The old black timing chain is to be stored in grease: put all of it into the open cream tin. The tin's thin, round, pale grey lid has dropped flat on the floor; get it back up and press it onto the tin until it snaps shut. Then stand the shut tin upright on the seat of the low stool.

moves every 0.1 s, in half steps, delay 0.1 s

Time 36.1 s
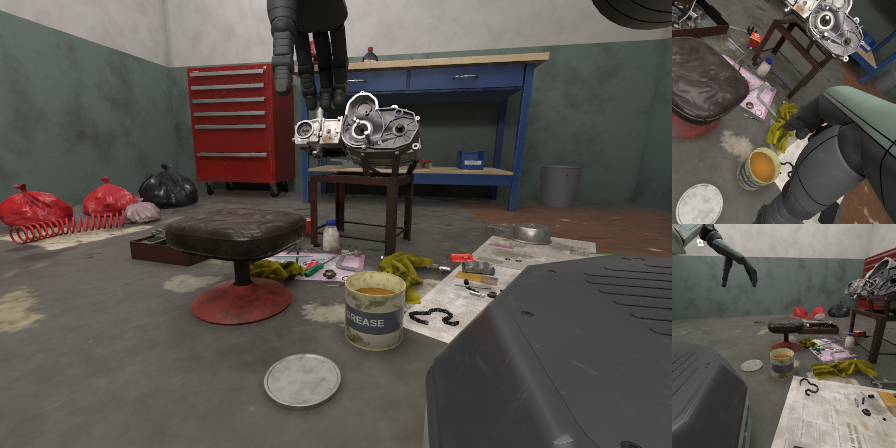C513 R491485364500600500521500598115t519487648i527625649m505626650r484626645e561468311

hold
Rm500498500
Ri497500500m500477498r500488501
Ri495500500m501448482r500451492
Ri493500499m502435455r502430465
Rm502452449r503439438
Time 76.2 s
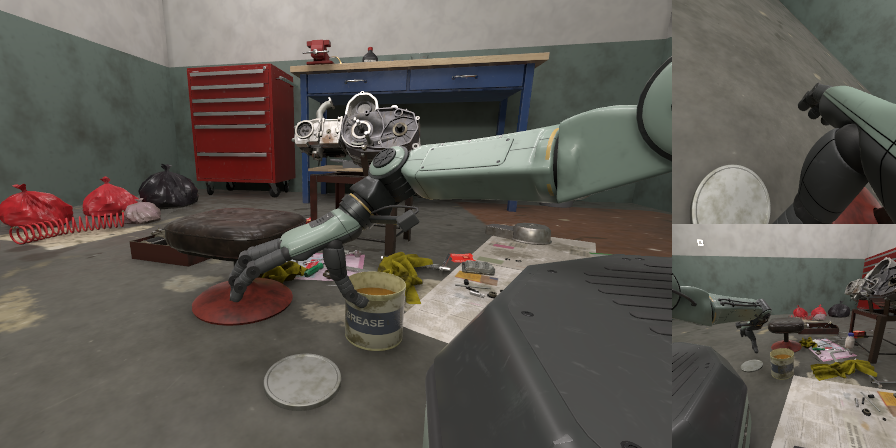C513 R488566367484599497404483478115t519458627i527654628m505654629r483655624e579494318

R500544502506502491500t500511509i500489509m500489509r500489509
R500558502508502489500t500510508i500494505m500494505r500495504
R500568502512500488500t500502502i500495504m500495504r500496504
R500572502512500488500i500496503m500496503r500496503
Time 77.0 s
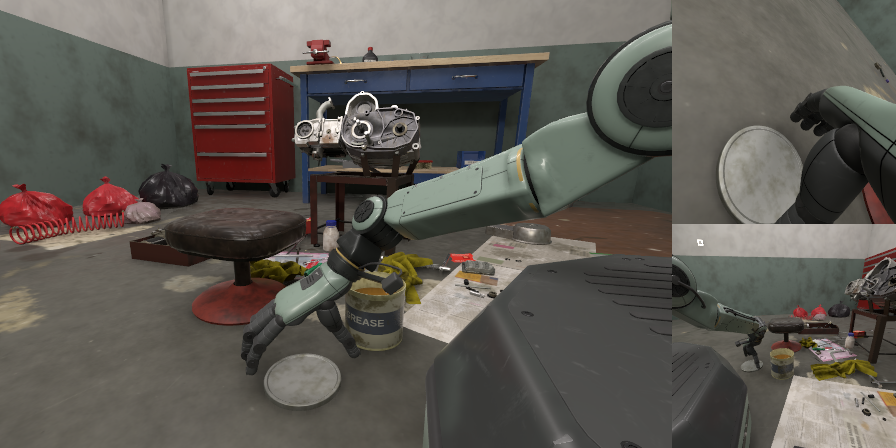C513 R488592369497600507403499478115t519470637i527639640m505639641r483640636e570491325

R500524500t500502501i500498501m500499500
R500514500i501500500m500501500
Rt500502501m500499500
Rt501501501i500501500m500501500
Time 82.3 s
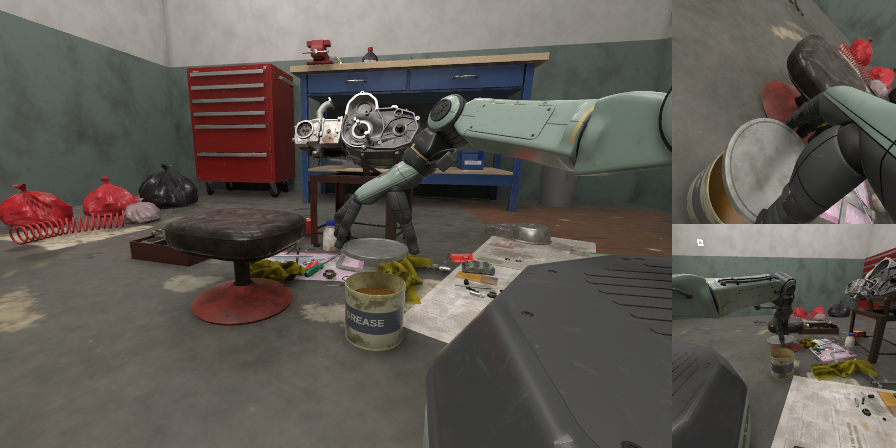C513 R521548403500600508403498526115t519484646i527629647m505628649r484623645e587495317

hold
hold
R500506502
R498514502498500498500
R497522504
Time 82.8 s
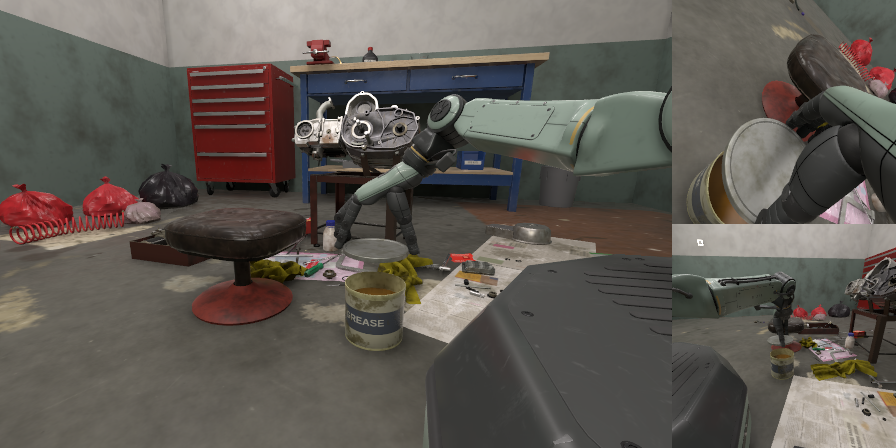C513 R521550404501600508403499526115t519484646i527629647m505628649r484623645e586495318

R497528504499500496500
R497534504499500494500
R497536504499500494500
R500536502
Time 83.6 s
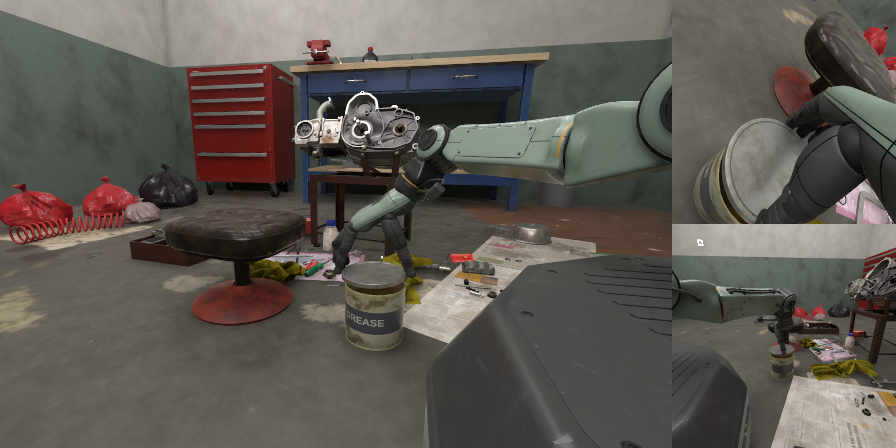C513 R521563405506600506403504526115t519484646i527629647m505628649r484623645e584494321

R500516500500500500500
R500510500
R500504500
R502502498
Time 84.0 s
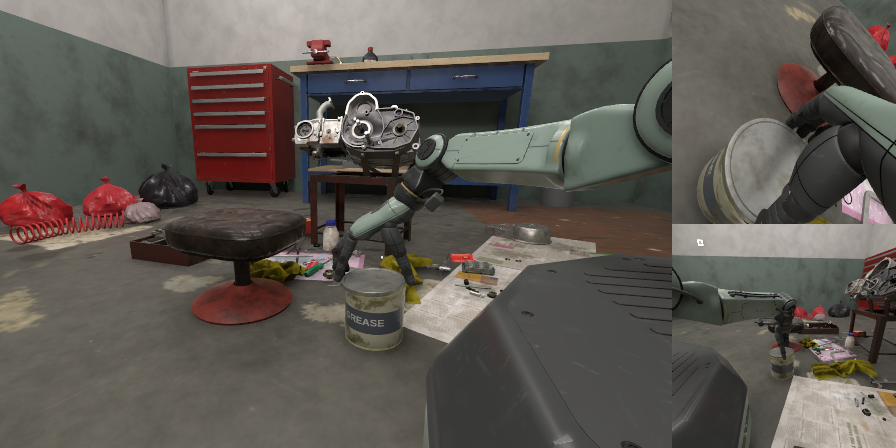C513 R521566405506600506403504526115t519483646i527629647m505628649r484623645e584494321

R507502497500500502500
R509504498501500504500
R509504498501500504500
R507504497501500504500
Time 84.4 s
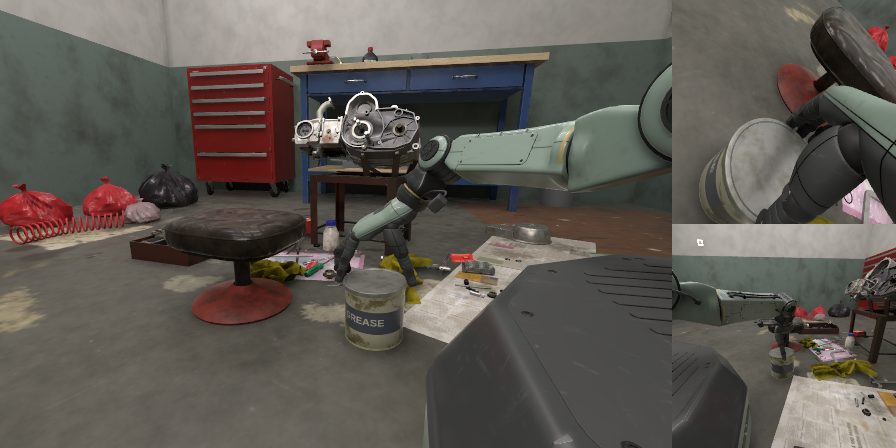C513 R522567404504600507403502525115t519484646i527630647m505628649r484623645e585494320

R504504499501500504500
R502502500501500504500
R500502500
R498502500
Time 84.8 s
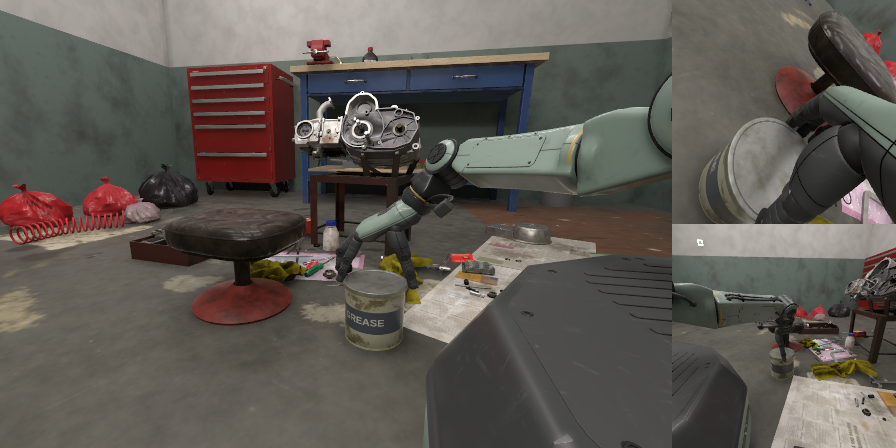C513 R522567404501600508403499526115t519485647i527631647m505629649r484623645e586495319

hold
R500502500
hold
Rt500501501i500498501
Rt500501500i500499500
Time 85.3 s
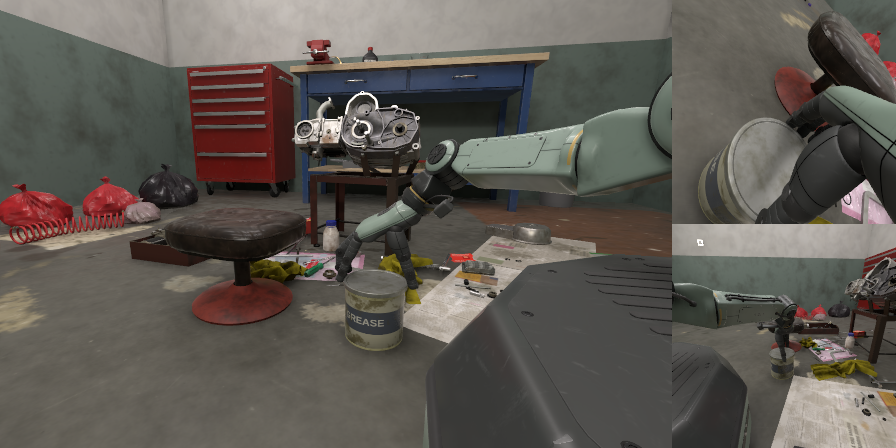C513 R522567404501600508403499526115t519484646i527630647m505628649r484623645e586495319

Rt500501500i500500499m500501500
Rt501500500i500502499r500501500
Rt500499500i500506498m500502499r500502500
Rt500499499i500503498
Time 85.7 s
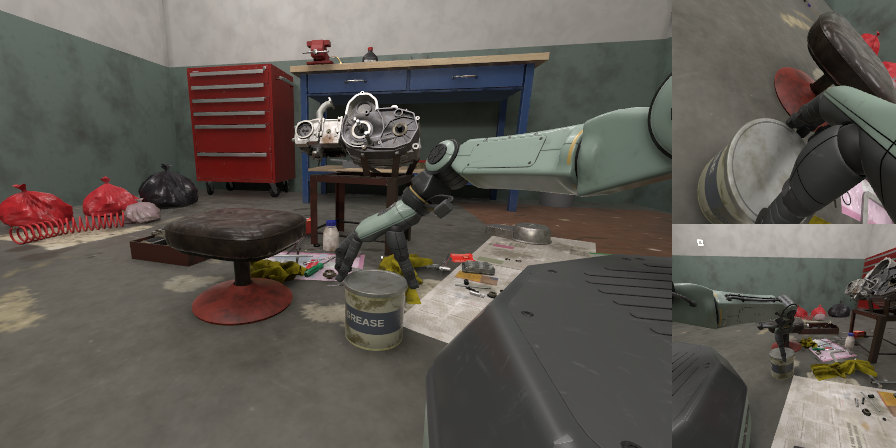C513 R522567404500600508403498526115t520483646i527632647m505629649r484624645e586495319

Rt500497498i500506497m500504498r500504500
Rt500494496i500504497m500506496r500509496
Ri500502498m500504497r500510495
Rt500497498i500499500
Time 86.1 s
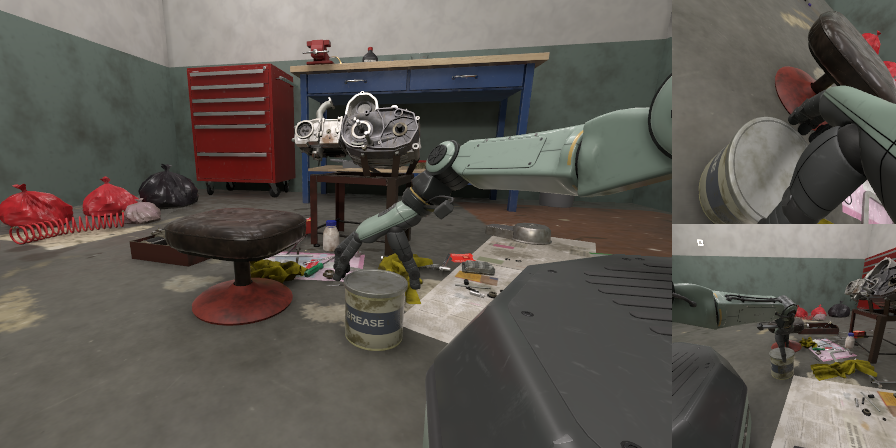C513 R522567404501600508403499526115t519478643i527636643m505635645r484632642e586495319

R500498500i500498500
R500494500
R500488500498500500500
R498482500492500500500
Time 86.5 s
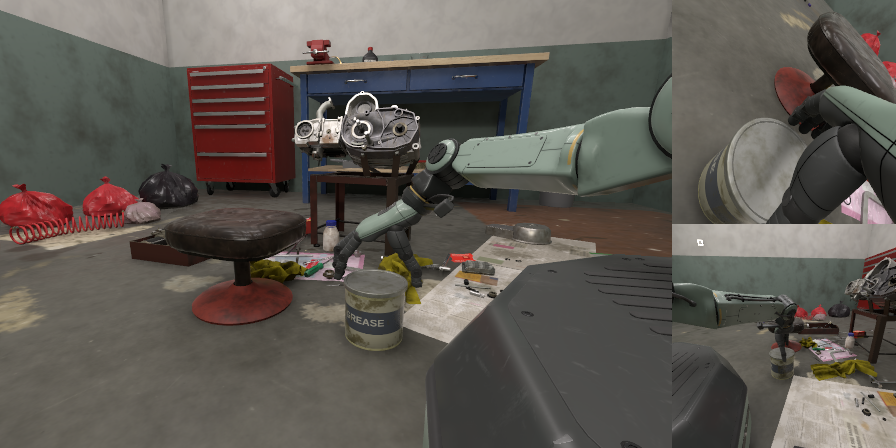C513 R522566404501600507403499526115t519477642i527634643m505635645r484635640e586495319

R498480502486500501500t500501500
R496482501
R496488497496500501500
R499494496498500500500
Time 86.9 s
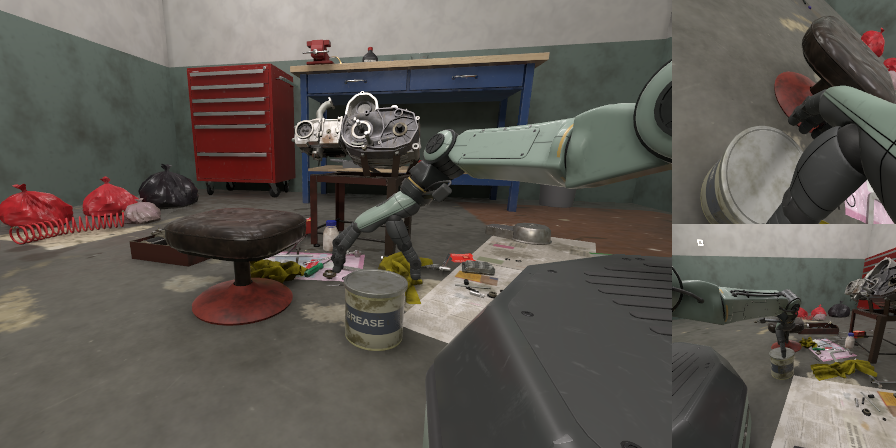C513 R521562403500600501403500525115t520478642i527634643m505635645r484635640e585494322

hold
R500500500
hold
Rt500501501i500500501m500498501r500498501
Rt500504503i500496503m500494503r500495503
Rt500508505i500492505m500491505r500491505
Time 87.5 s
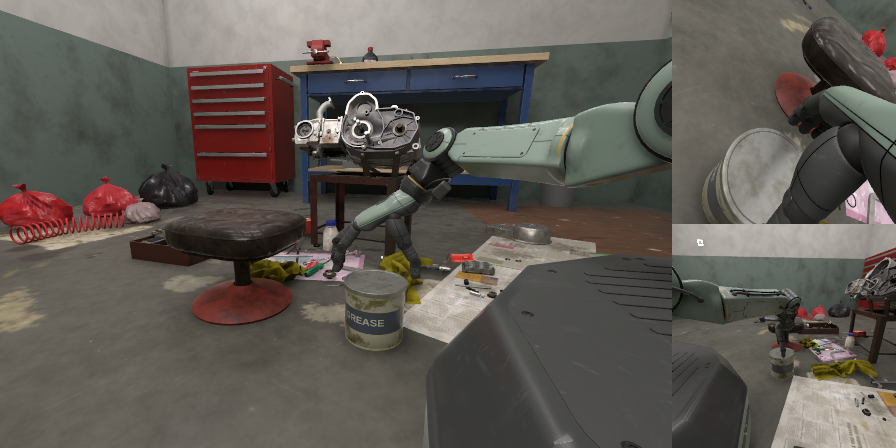C513 R521562403500600500403500526115t519479643i527635644m505634645r484634641e585494322

Rt500510505i500490505m500489504r500489504
Rt500511504i500489504m500489502r500489502
Rt500511502i500489502m500489501r500489501
Rt500510501i500490501m500489500r500490500
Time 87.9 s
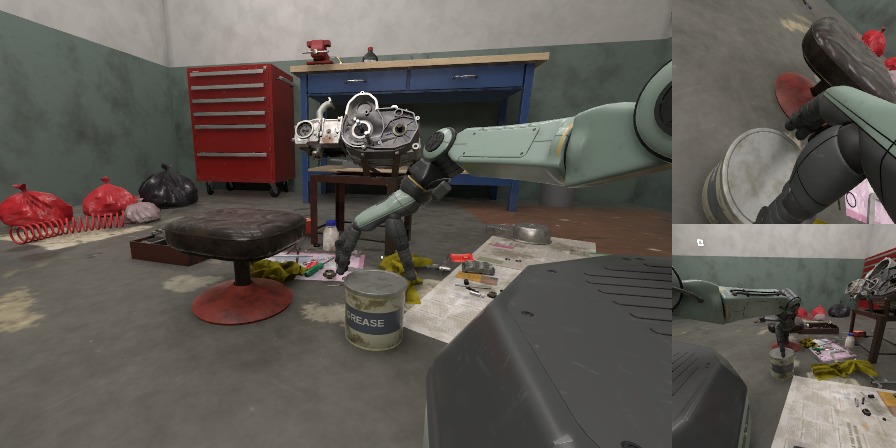C513 R521562403500600500403500526113t519490648i527622650m505621650r484621645e585494322

Rt500505500i500491500m500495500r500494500
Rt500504500i501496500m500495500r500495500
Rt500504500i501497500
Rm500498500
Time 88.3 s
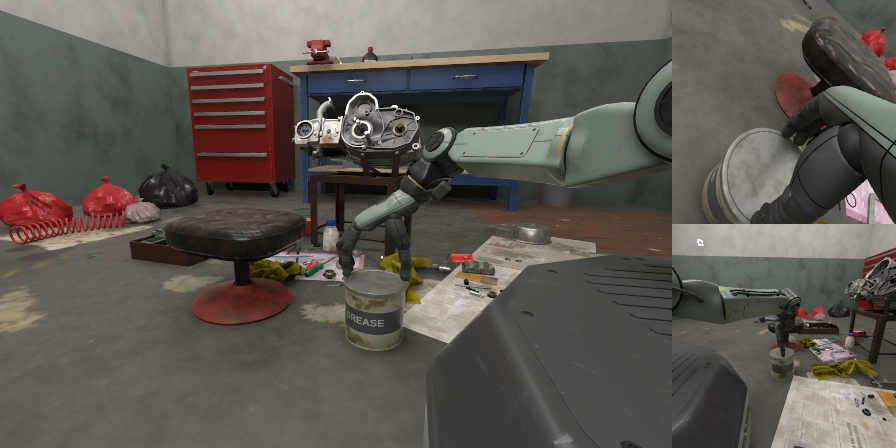C513 R521562403500600500403500526095t520498649i527612650m505612650r484613645e585494322

Rt500512501i500494501m500496500
Rt500501500i500499500m501500500
Rt500505500i500497500m500498500
Rt500495499i500502499m500502500
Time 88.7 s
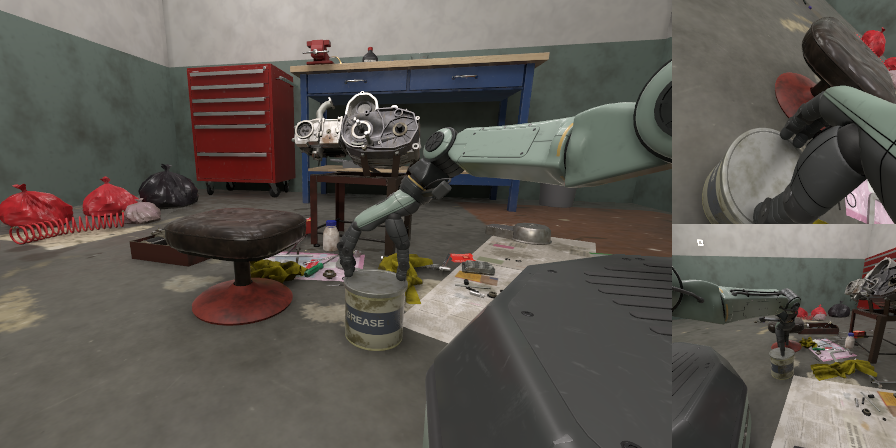C513 R521562403500600500403500526085t520505649i527609651m505610650r484612645e585494322

Rm500501500
hold
hold
R500506500
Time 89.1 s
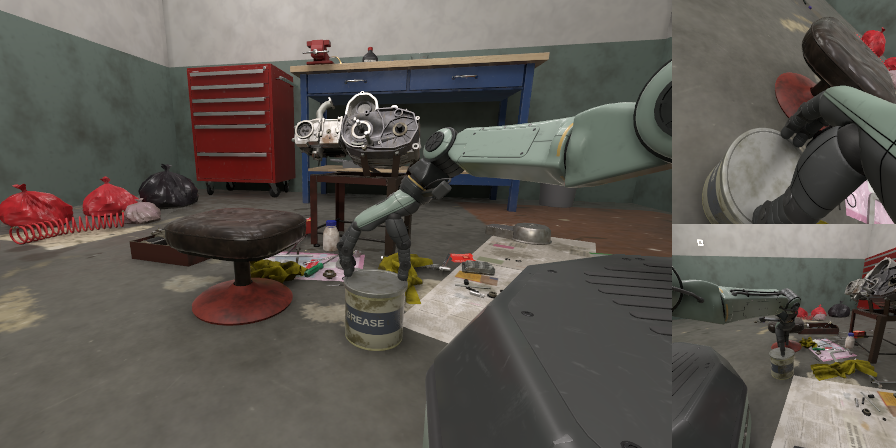C513 R521562403500600500403500526089t520502649i528610650m505610650r484612645e585494322

R500514500
R500516500
R500518500
R502524498
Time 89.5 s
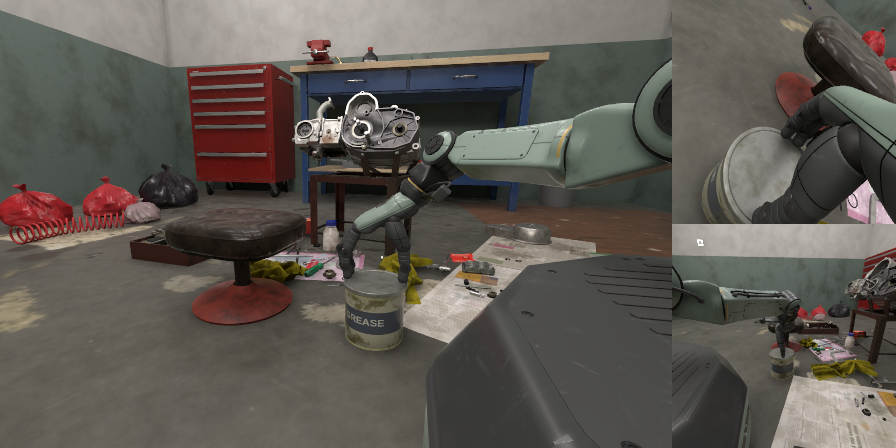C513 R521563404499600501403499525090t520500648i528610650m506609649r484612645e585494322

R502530498t499502500m499503501
R505534497
R505540497t498504500m498505501
R505546495t498505501i499502500
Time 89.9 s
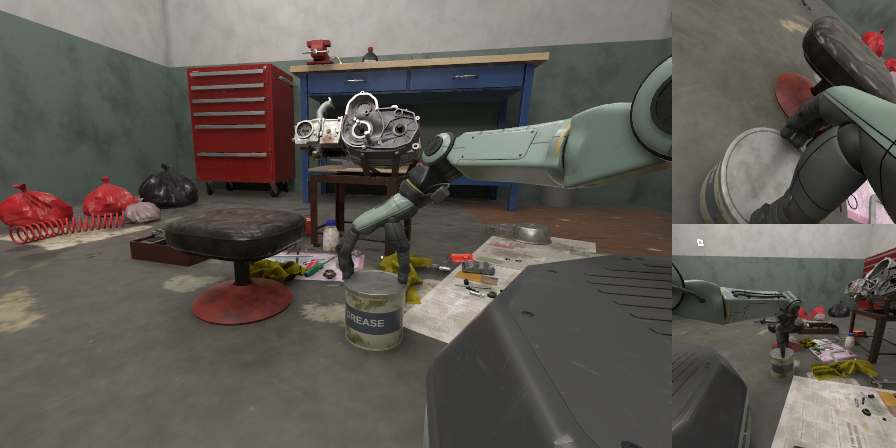C513 R521564404499600501403499525091t521498648i528609650m506608649r484612645e585493323

R505550495t497506501m497506502
R507552495t497507501m498506502
R507550493t496509501i498504500m498507502
R507538493i498505500m498506502
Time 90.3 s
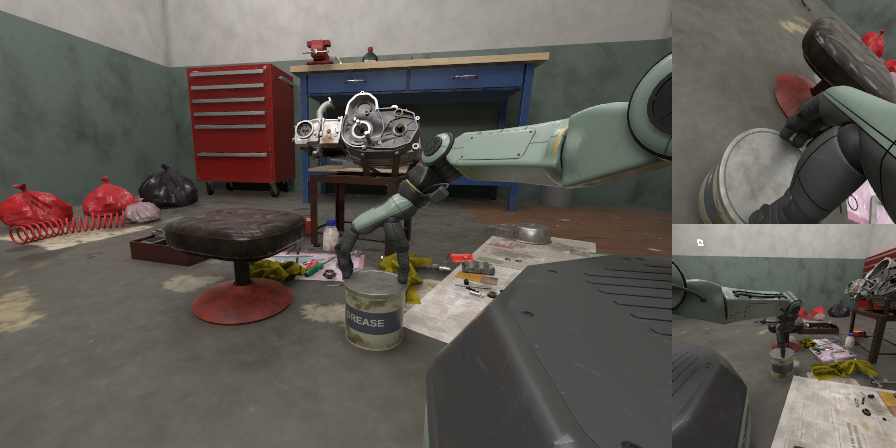C513 R520564404499600500403499525093t522497648i529608650m505610649r484612645e584493323

R507524493t495511501i497506500
R507506495
R505488495t495510501i499500500
R500476498t499504501i501500500m500502501
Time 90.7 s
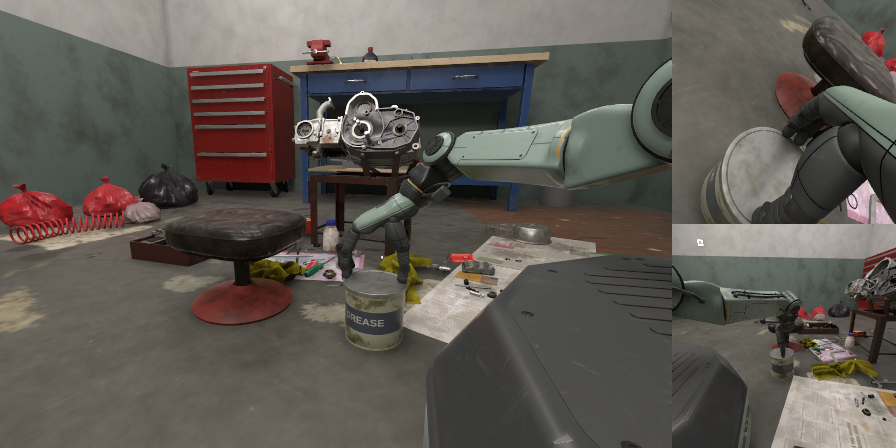C513 R521563404500600500403499525089t518506649i526614650m504614650r484612645e585494322

R500472500t502496500i501497500m501497500
R500482500t503494499i501498500m501496499
Rm501496499
hold
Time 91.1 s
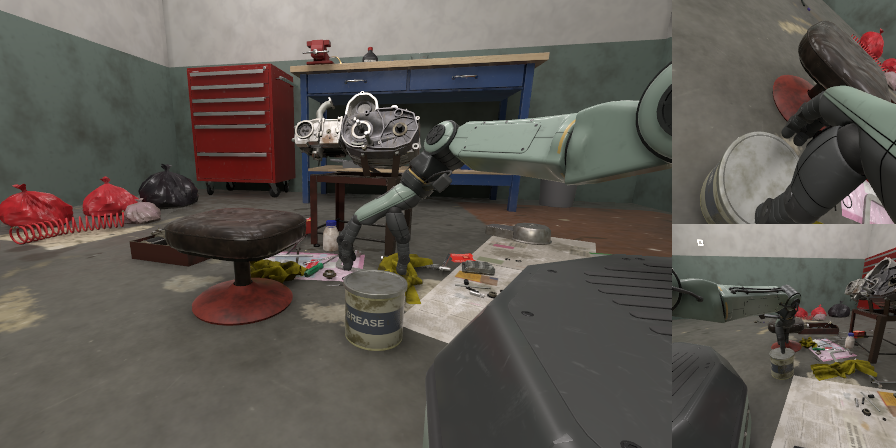C513 R521559403500600500403500526089t519503649i527611650m505612650r484612645e585494321

Rt500499500
Rt500498500i500501500m500501500r500501500
R493500497502504498500t500495500i500504500m500504500r500504500
R485500491507508495500t500492500i500508500m500508500r500508500
R480500486512510492500t500490500i500510500m500510500r500510500
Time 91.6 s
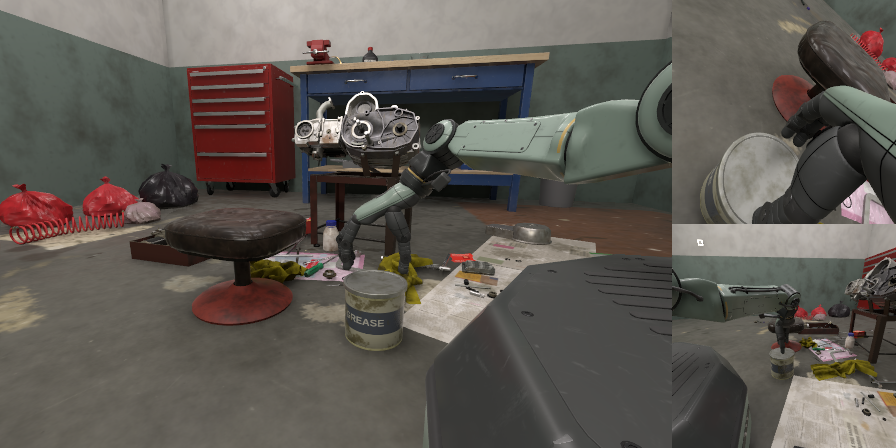C513 R520559403501600501404501528095t519499648i527614650m505613650r484614645e585494320

R478500486514512488500t500489499i500510499m500511500r500509500
R474502485517516487500t500490497i500509497m500511498r500511498
R473502483519520485500t500489495i500510495m500511496r500511496
R475504483521520486500t500488494i500513493m500511494r500510495
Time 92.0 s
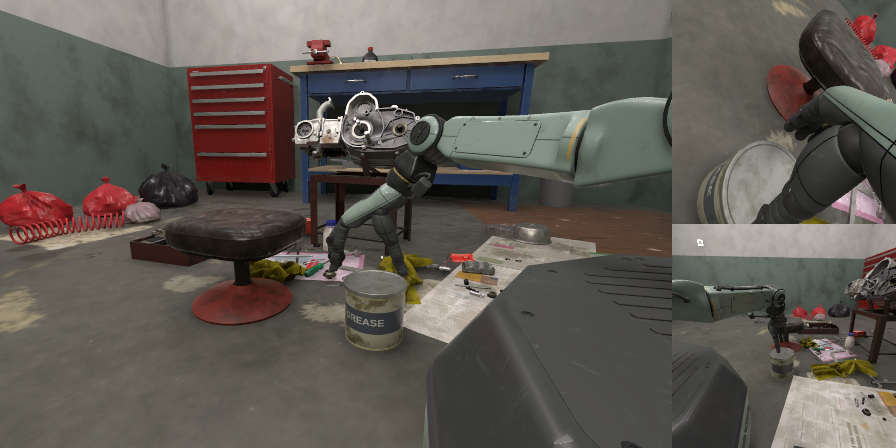C513 R516559400511599512408506539115t519486647i527626648m505627649r484627645e585495313

R478504486521518486500t501488493i500512493m500511493r500511493
R480508488521520486500t499489493i500511492m500511492r500511492
R484510489521520486500t500490494i500509493m500510492r500511492
R486512489521520484500t499493496
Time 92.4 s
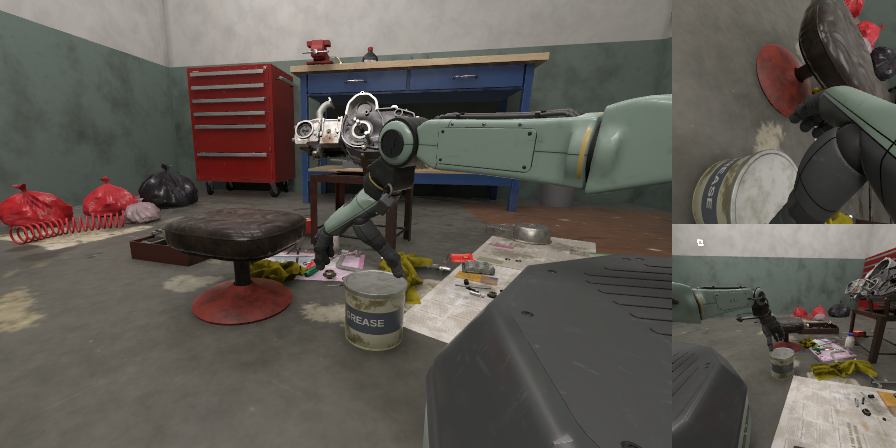C513 R511560398525594524416509554115t519472639i527641639m505641640r484641636e585496310

R487512493521520484500
R489514494519518483500t500499499
R491516496519518485500
R494518497521520486500
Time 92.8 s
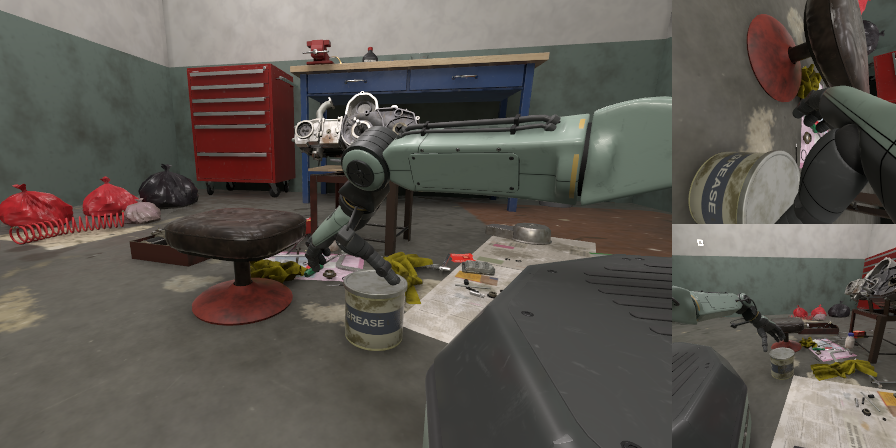C513 R509562396541585533426509567115t519467636i527645636m505646636r483646632e579495311

R496520497521520484500
R498524500521520484500
R498526502521520486500
R500526502517518485500
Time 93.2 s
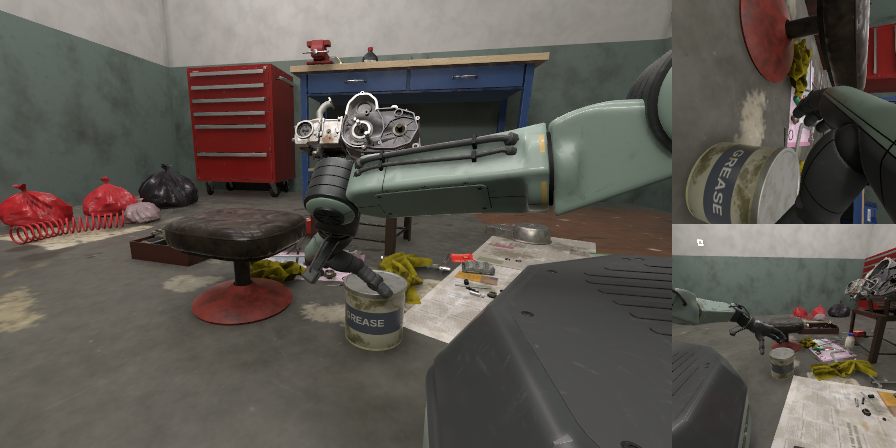C513 R510567396556573539439505579115t519467636i527645636m505646636r483646632e568492314

R504526503515516486500
R509530506514512490500
R520538512509508494500
R530542516505504495500
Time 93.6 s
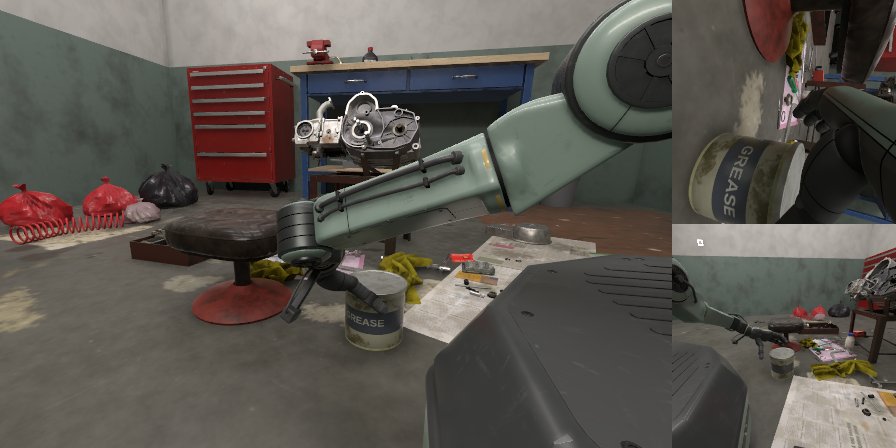C513 R511573398567563540448500586115t519467636i527645636m505646636r484646632e556488319

R533540518
R531530518
R524522515
R515514509
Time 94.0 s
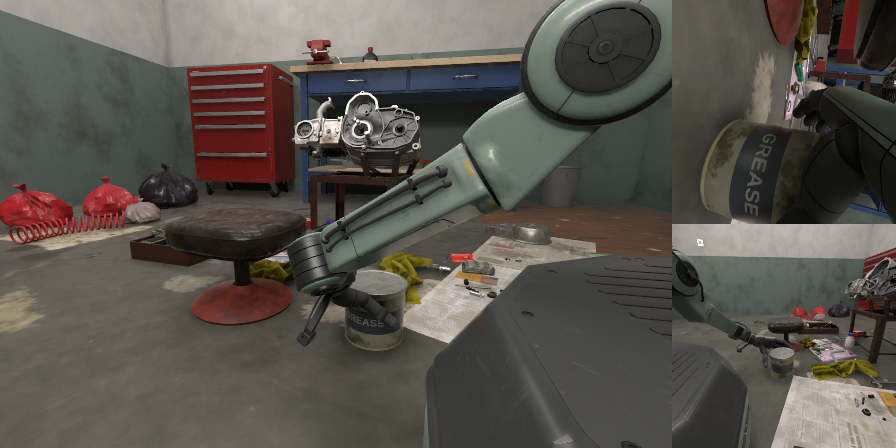C513 R518581401568561540450500586115t519467636i527645636m505646636r483646632e554486323

R507506503
Rt500499500
hold
hold
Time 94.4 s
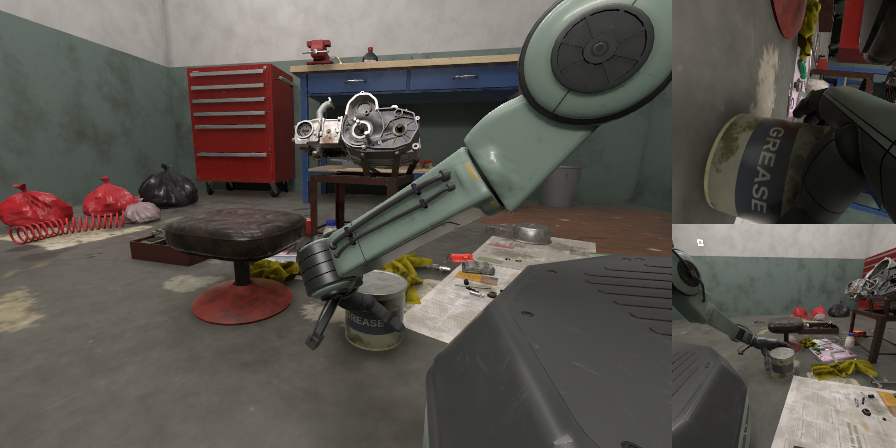C513 R520582402568561540449500586115t519466636i527645636m505646636r484646632e554486323

Ri500496503m500497502r500497502
Ri500493506m500494505r500493505
Ri500490507m500491507r500490507
Ri500489508m500490508r500489508
Ri500488507m500489508r500489507
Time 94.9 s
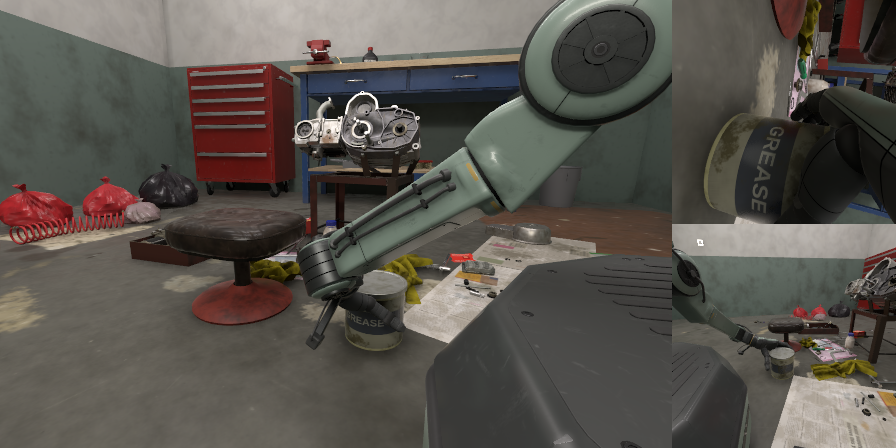C513 R520582402568561540449500586115t519466636i527637642m505639642r484638638e555486323

Ri500488506m500489506r500489506
Ri500488504m500488504r500501500
Ri500489503m500488502r500502499
Ri500502500m500489501
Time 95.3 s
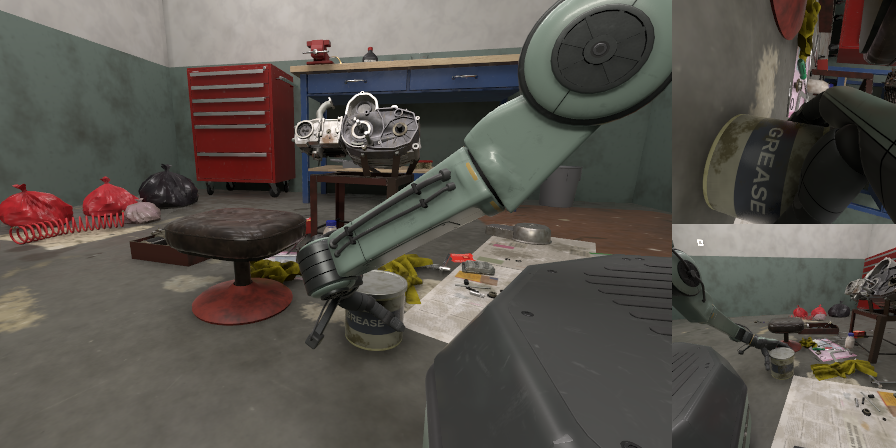C513 R520582402568561540449500586115t520466636i527624649m505625649r483632643e555486323

Rt500507503i500500501m500497500r500498501
Rt500517508i500492502m500495501r500497501
Rt500525510i500481504m501492501r500495501
Ri500482503m501489501r500495501
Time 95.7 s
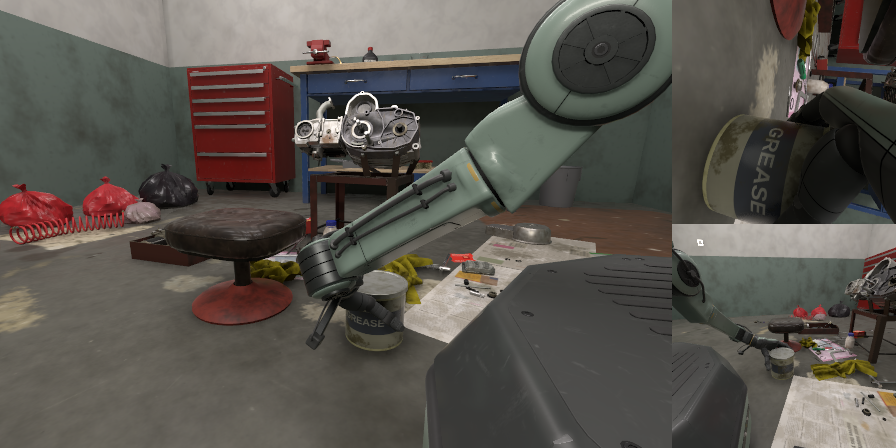C513 R520582402568561540449500586115t520476641i527623650m505623650r484631643e555486323

Rt500518504i499480504m501484500r500497501
Rt499520503i499480501m500482499
Rt499520503i499479501
hold
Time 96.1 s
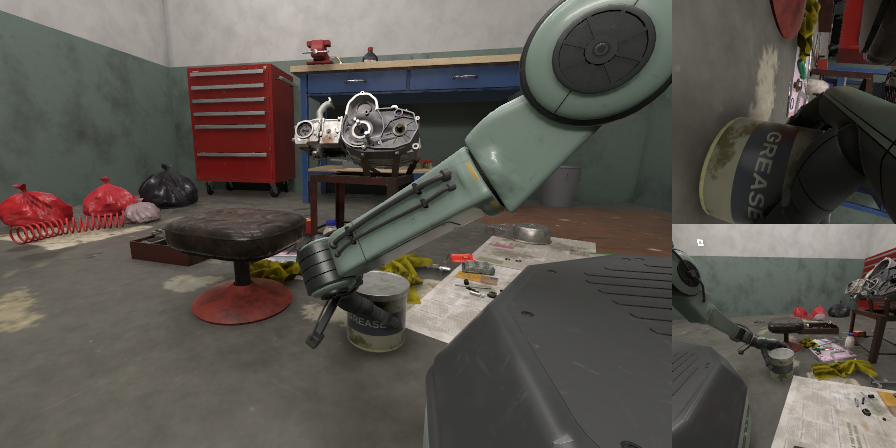C513 R520582402568561540449500586113t520485645i527616651m505618650r484627644e555486323

Rt499519503
Rr500499500
hold
Rt499517502i500478502r500494502
R500498502t499516501m501481500r500491502
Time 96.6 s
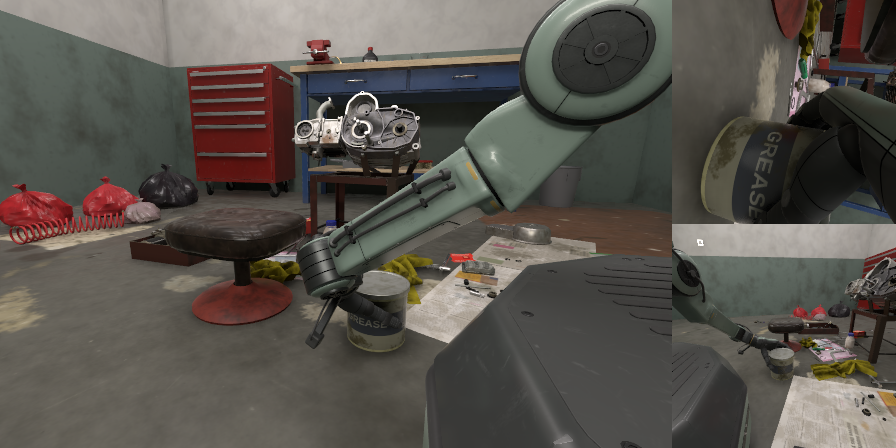C513 R520582402568561539450501586113t520487647i527618650m504620650r484626644e555486323

R498488502
R495474503i499476502m501479500r500496501
R493456503
R493438505t492515501i499475502r500499500
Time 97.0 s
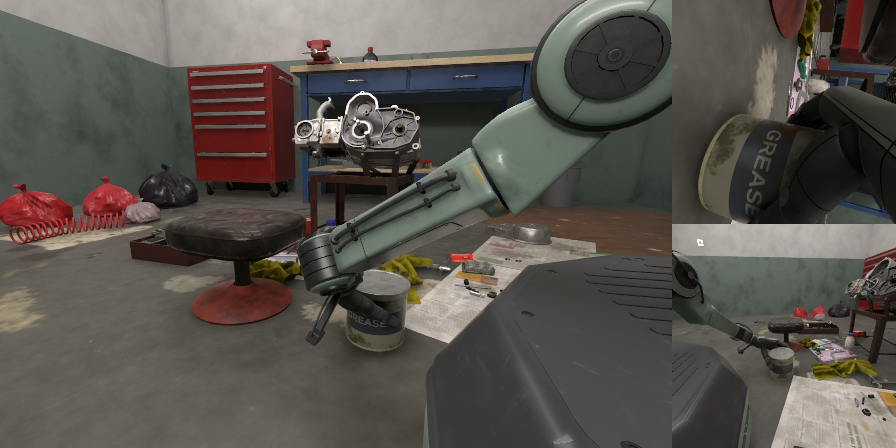C513 R520579402568562539449501586113t525486646i528618650m505618650r484619646e559489320

R491424502t491515501i499477502m500482500r500497500
R489414504
R489406504
R489398506t490516501i499477502m501482499r500497500
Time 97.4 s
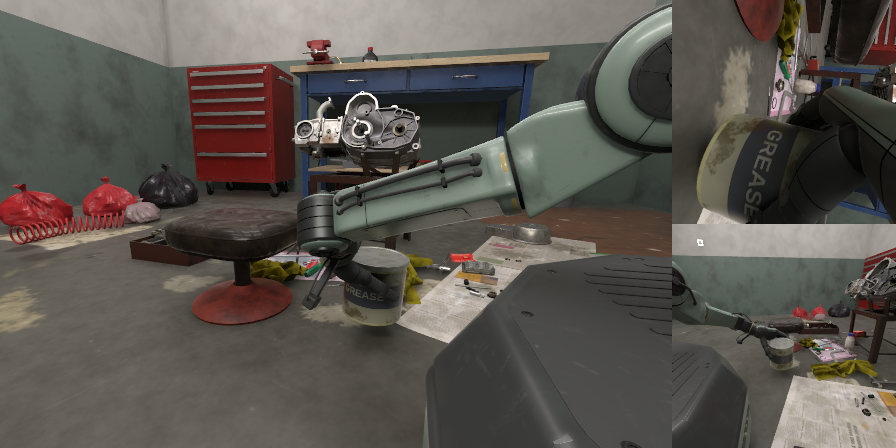C513 R518563403568562540449500586113t525486646i528617650m505618650r484617646e567492316

R487394506
R484392507
R480394508i499477502m500481500r501496501
R471398513
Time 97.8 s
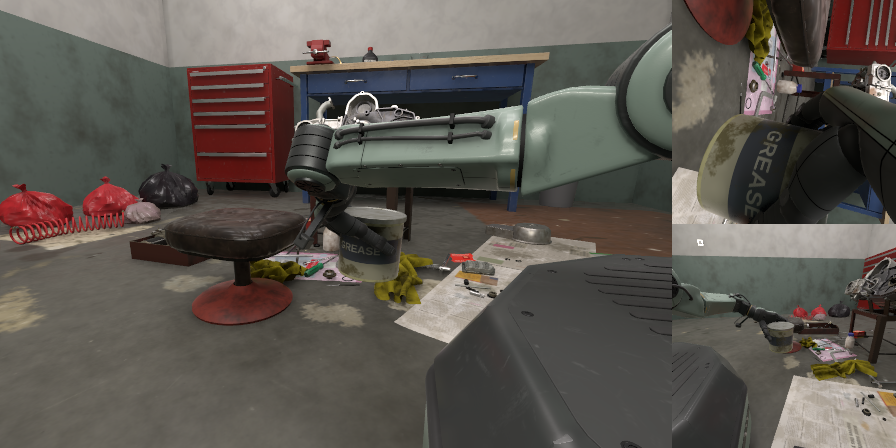C513 R515540404568562540449500586113t524485646i528616650m506618650r484616646e569492315

R458402519
R449414523502498498500
R447432523500484500500
R447450523500472500500
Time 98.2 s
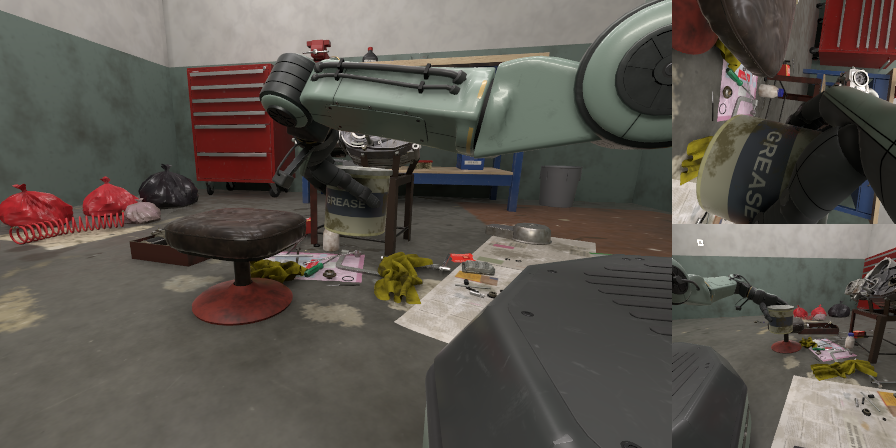C513 R506521409567562542447500585113t524485646i529616650m506617651r484616646e561489319

R447462525502466500500
R442470526502464500500
R436478529500464500500
R429484532500462500500
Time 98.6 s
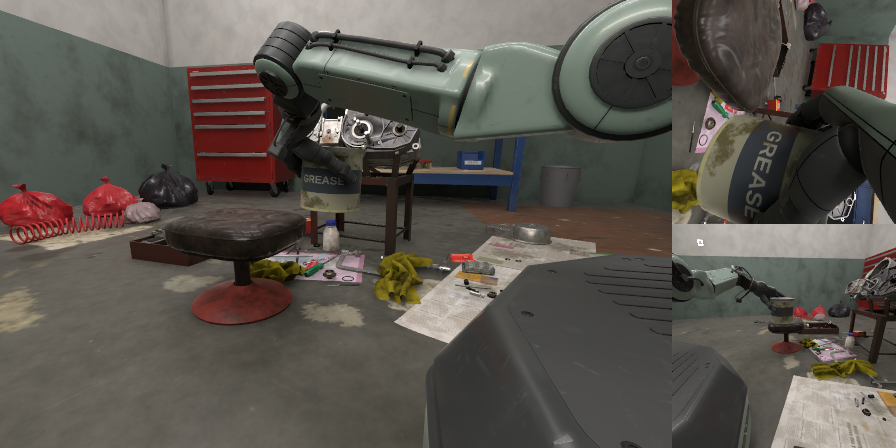C513 R493514415554561557427500569113t524485646i529616650m506617651r484616646e559488321

R426490535500462500500
R424494535500464500500t490517501m501483499r501497500
R422494536502464502500
R422496536502462502500
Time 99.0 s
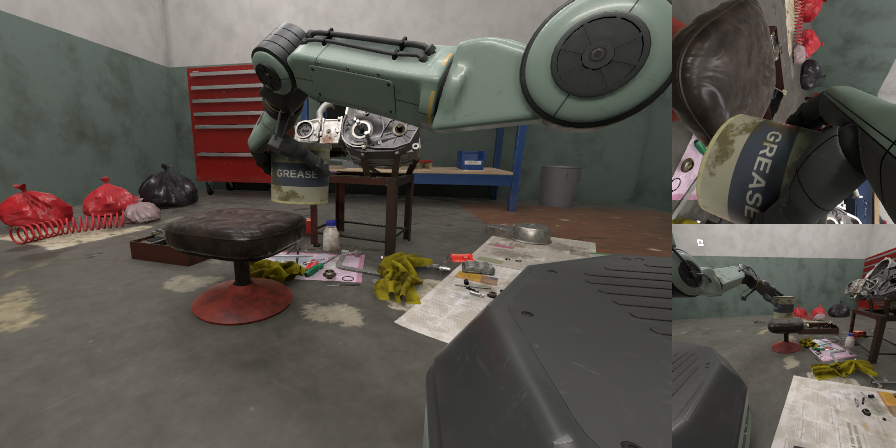C513 R476513423537561570411501546113t524485646i529616650m507617651r485616646e554485327

R422494536500462502500
R422494538500462502500
R422496538500464502500
R428500535500464502500
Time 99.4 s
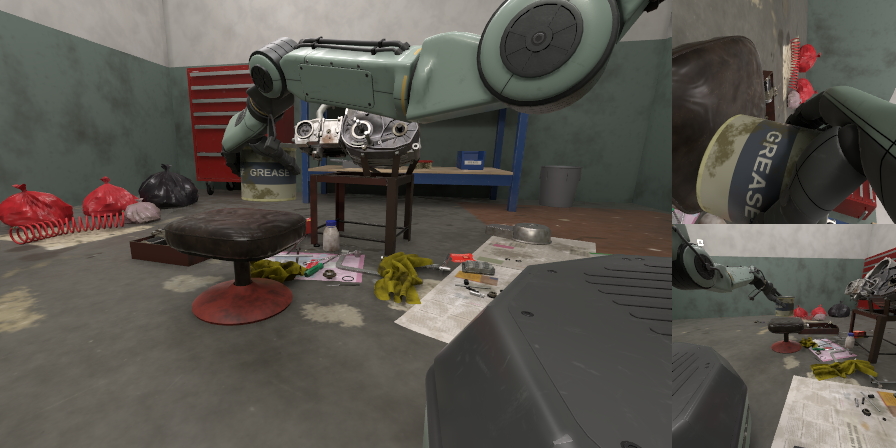C513 R458514432516561577402501520113t523485646i529616650m507617651r485616646e547478336

R442506528499466504500
R457514523499474504500
R468524516500484502500
R478528510
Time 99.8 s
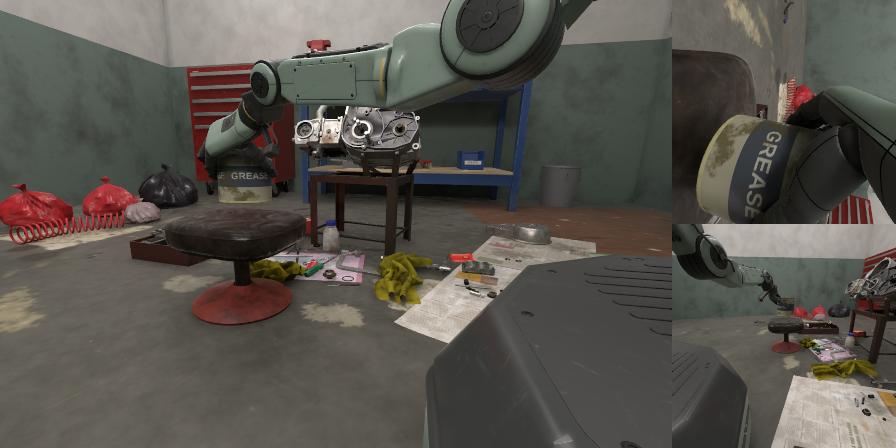C513 R445517438499561579400501498113t523485646i529616650m507617651r485616646e542472343

R489528504
R494518499
R498504500t492518502i498479502r500496501
hold
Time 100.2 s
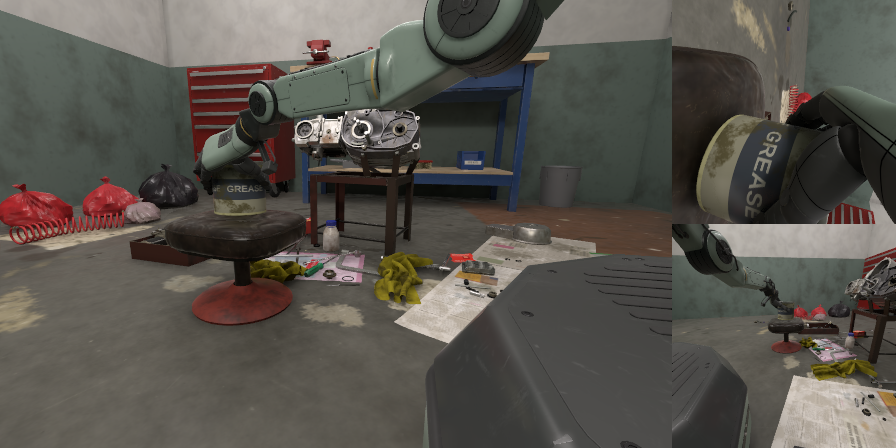C513 R443524439498562579400501497113t523485646i529616650m507617651r485616646e540470345

R500494498
hold
R500496498
R500498500
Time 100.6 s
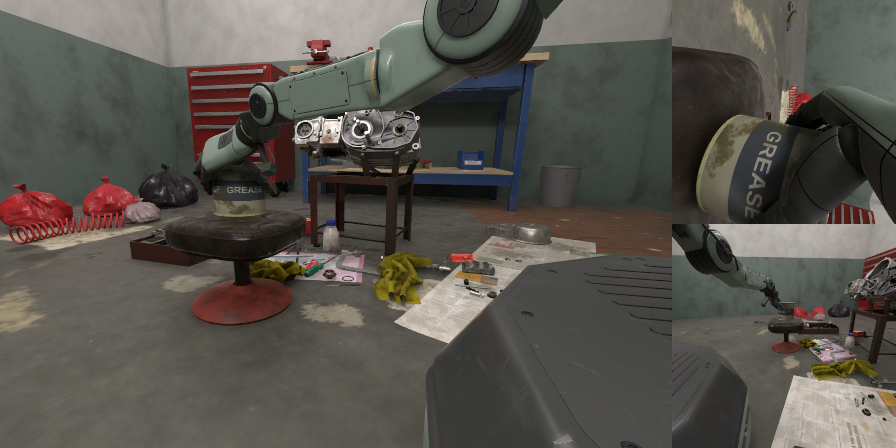C513 R443524439498562579400500497113t523485646i529616651m507617651r485616646e540470345

R500502500
R500504500
R498504498
R500504498
